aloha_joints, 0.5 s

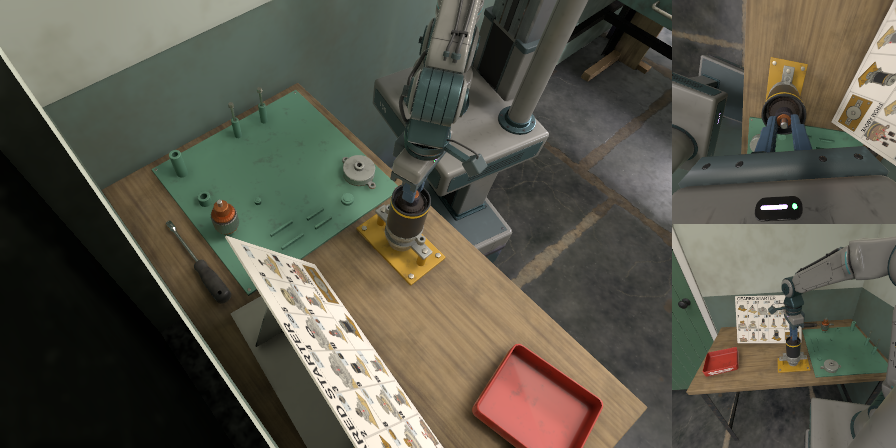R joints -47 9 1 107 0 64 110, 347 319 190, 0 0 -100, 88 47 0, 20. Torso joints 423. Camera 701 711 910, -24 -46 -86, -90 44 1
[-0.829, 0.163, 0.011, 1.867, -0.003, 1.113, 1.921, 0.18, 0.423]

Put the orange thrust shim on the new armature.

[-0.829, 0.176, 0.012, 1.884, -0.004, 1.085, 1.923, 0.11, 0.422]
